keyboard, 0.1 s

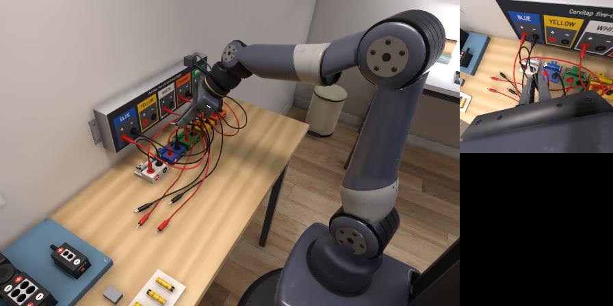R -94 457 646, -61 79 -2, -5 -1 100, 10. Base. Camera 625, 4 66 75, 100 -7 0

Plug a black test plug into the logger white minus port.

> d2 r3 w23 e4 x10
